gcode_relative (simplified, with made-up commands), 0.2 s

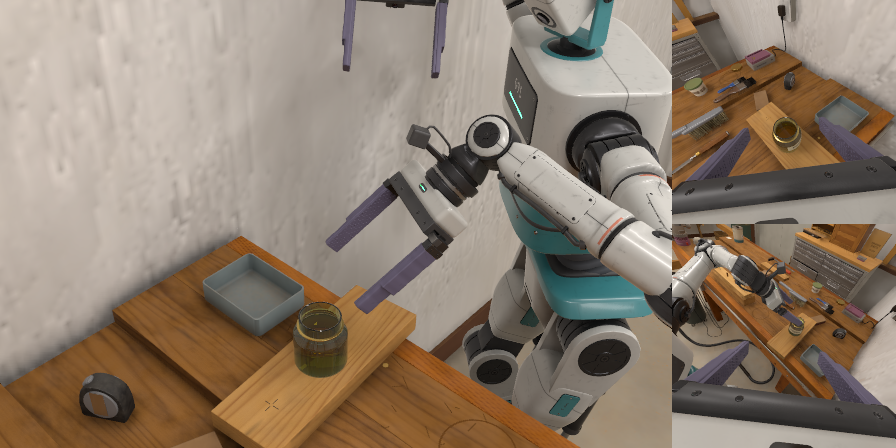R 379 78 1299, 11 74 -66, 99 -10 5, 128. L 454 379 1133, 73 20 -66, 26 -97 -1, 128. Camera 499 1194 1810, -2 -81 -59, -100 3 0

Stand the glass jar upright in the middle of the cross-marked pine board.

M2
